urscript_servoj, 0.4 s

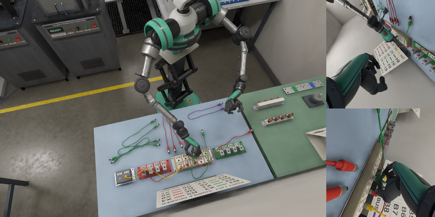R joints 41 54 -65 69 -31 -17 35, 630 -443 909, 62 -63 -47, 71 70 1, 4, tips 17 35 106, 18 63 108, 6 45 63, -10 43 56, -22 42 51. L joints 68 22 -85 73 -11 12 -5, 623 -108 1082, 89 -43 -17, 43 90 1, 15, tips 17 -26 106, 18 -67 107, 6 -43 74, -10 -40 66, -21 -39 60. Torso joints 381. Base. Camera 724 -713 2021, -38 28 -88, 63 78 -3
servoj([0.7149, 0.9344, -1.1342, 1.2002, -0.5361, -0.3037, 0.6160]) # right
rq_move(244) # right
set_thumb([0.017, 0.035, 0.106]) # right
set_index([0.018, 0.063, 0.108]) # right
set_middle([0.006, 0.045, 0.063]) # right
set_ring([-0.010, 0.043, 0.056]) # right
set_little([-0.022, 0.042, 0.051]) # right
servoj([1.1842, 0.3806, -1.4823, 1.2670, -0.1966, 0.2008, -0.0805]) # left
rq_move(216) # left
set_thumb([0.017, -0.026, 0.106]) # left
set_index([0.018, -0.067, 0.107]) # left
set_middle([0.006, -0.043, 0.074]) # left
set_ring([-0.010, -0.040, 0.066]) # left
set_little([-0.021, -0.039, 0.060]) # left
set_torso([0.381])
set_base([0.000, 0.000, 0.0000])

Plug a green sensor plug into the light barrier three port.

servoj([0.7140, 0.9357, -1.1358, 1.2007, -0.5336, -0.3020, 0.6159]) # right
rq_move(219) # right
set_thumb([0.017, 0.026, 0.106]) # right
set_index([0.017, 0.068, 0.108]) # right
set_middle([0.006, 0.043, 0.072]) # right
set_ring([-0.010, 0.041, 0.060]) # right
set_little([-0.021, 0.039, 0.055]) # right
rq_move(215) # left
set_index([0.017, -0.068, 0.107]) # left
set_middle([0.006, -0.043, 0.075]) # left
set_base([0.000, 0.000, 0.0001])
